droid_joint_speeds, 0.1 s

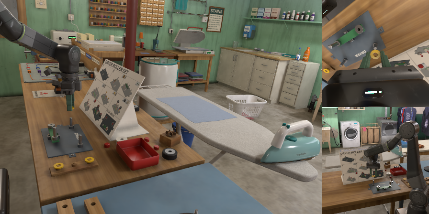R joints -41 22 93 0 65 64, 421 224 107, 0 0 -100, 39 92 0, 29. Torso joints 382. Base. Camera 236 -830 501, 49 81 -34, 87 -49 9

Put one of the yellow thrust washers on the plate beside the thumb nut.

[0.00, 0.06, 0.07, 0.00, -0.13, 0.00, 1.00, -0.001, 0.000, 0.000, 0.00]
